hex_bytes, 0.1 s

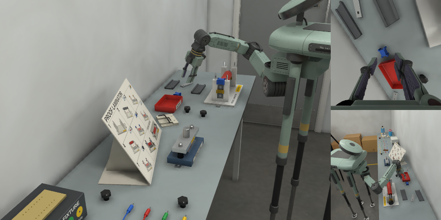R 106 600 1793, -31 93 18, 61 34 -71, 45. Base. Camera 735, -1 41 91, 100 3 0

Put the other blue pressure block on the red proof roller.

7D078B8CD74A8206DBA03800800800
